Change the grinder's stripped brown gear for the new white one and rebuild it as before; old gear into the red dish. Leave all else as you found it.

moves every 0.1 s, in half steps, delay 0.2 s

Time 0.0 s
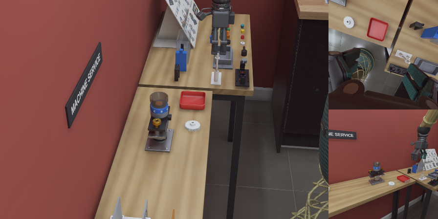C534 R548693643500600500508500600112e628566583

hold
R501500498
R497502495499498498500
R492504490499498496500e494500513
R488508484498496493500e491498525
R484510477496494493500e487498532
R477512469496492491500e483498539
R475512462495490488500e481500547
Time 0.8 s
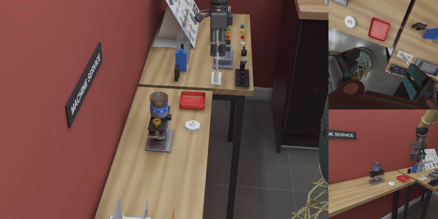C534 R546694640503600498506502600112e626566587

R472510457495490486500e478500556
R469510454495490486500e474502563
R464506451497488487500e473504569
R460502448497486489500e473506576
R460496448496486491500e471510581
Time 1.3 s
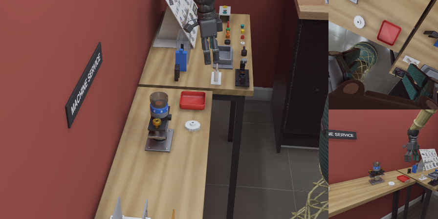C534 R538697629515599495497505600112e620567602

R458488449498488491500e472514586
R456482450500490494500e472518588
R453476454501490498500e474520588
R451468458502492501500e474522588
R450460463501494504500e476526587
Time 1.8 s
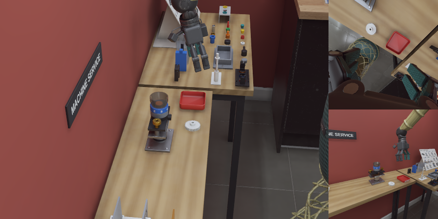C534 R527694616523597497486506599112e612571624

R448454469502498507500e479528585
R451448476502500509500e482530582
R453444483501502511500e485532579
R455442490501504513500e488532575
R457442497500506515500e489530570
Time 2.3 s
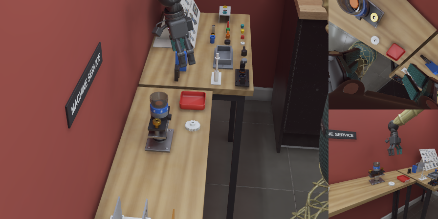C534 R513682608518598500483503598112e607578645

R462444504500508515500e493530562
R467448507499508512500e493528554
R473452509499508510500e496526546
R476458510499508510500e498522539
R483466510500506508500e500518531
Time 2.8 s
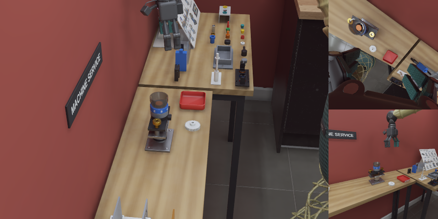C534 R503666609507600500489501599112e605586661

R487474509500506506500e500512523
R492484506499504504500e500508516
R495492503e500504508
Re499502502
hold
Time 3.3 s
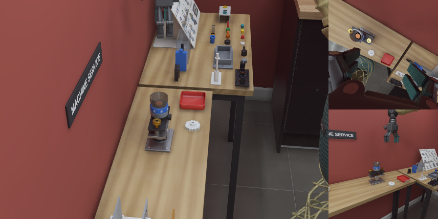C534 R499659612501600499495501600112e605589667

hold
hold
R500512477502504501500
R499524452501508502500
R497540420501512502500e473492453
R495550403500514500500e462492442
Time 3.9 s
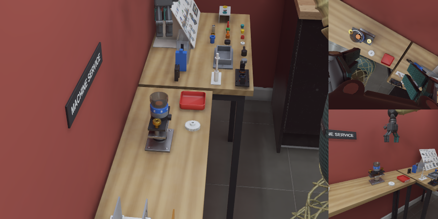C534 R499661609500600500497500600112e603588663

R494564401500514500500e458494434
R494570407499514502500e460498435
R498568425499512502500e465504447
R498558446500508500500e469504460
R499544466500506500500e478504473
